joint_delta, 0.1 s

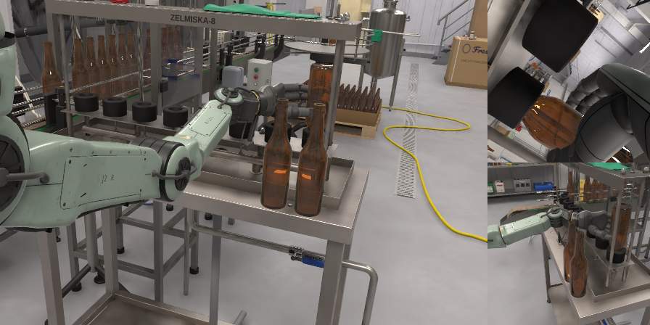R joints -47 64 38 -74 -38 -20, 833 539 213, 90 -44 0, 44 90 -1, 63, tips 20 13 149, 27 95 150, 5 95 150, -16 93 145. Torso joints 577. Camera 158 -426 498, 41 84 -36, 91 -42 6

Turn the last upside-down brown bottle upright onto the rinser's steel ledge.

R500503497500499500483t500523497i500490499m500494499r500498500
